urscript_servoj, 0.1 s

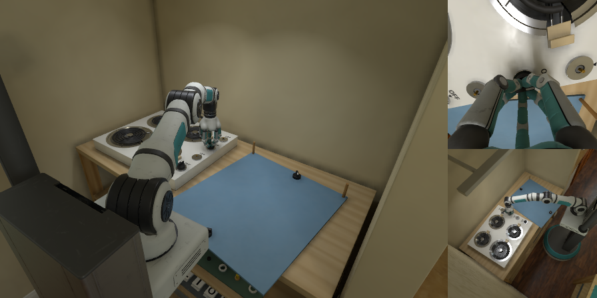R joints -22 70 40 0 70 94, 746 284 95, 0 0 -100, 31 -95 0, 8, tips 0 -11 145, 12 -6 145, 6 14 144, -5 9 145, -18 -5 145. Torso joints 772. Base. Camera -223 -376 761, 74 44 -51, 52 -85 2
servoj([-0.3912, 1.2170, 0.6898, 0.0029, 1.2303, 1.6464])
rq_move(242)
set_thumb([0.000, -0.011, 0.145])
set_index([0.012, -0.006, 0.145])
set_middle([0.006, 0.014, 0.144])
set_ring([-0.005, 0.009, 0.145])
set_little([-0.018, -0.005, 0.145])
set_torso([0.772])
set_base([0.000, 0.000, 0.0000])

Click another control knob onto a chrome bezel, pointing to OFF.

servoj([-0.3919, 1.2148, 0.6926, 0.0010, 1.2257, 1.6462])
rq_move(255)
set_thumb([0.000, -0.010, 0.144])
set_index([0.010, -0.005, 0.144])
set_middle([0.005, 0.012, 0.143])
set_ring([-0.004, 0.007, 0.144])
set_little([-0.016, -0.004, 0.144])
